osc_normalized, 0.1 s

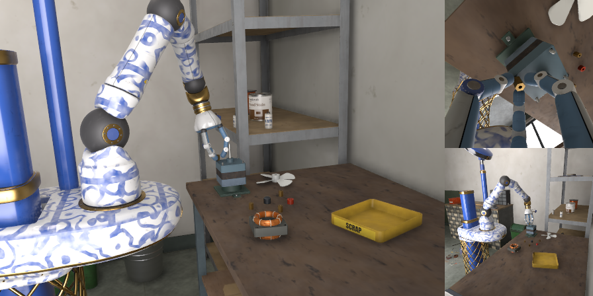R 390 285 119, 21 -21 -95, 35 -89 28, 18, tips 0 -16 147, 15 9 147, -15 9 147. Base. Camera 117 -959 420, 22 95 -21, 97 -24 -5

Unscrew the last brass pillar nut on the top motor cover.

[0.000, 0.000, 0.000, -0.006, 0.007, 0.034, 0.87, 0.000, 0.013, 0.000, -0.013, -0.009, -0.005, 0.010, -0.010, -0.005, 0.000, 0.000, 0.000]
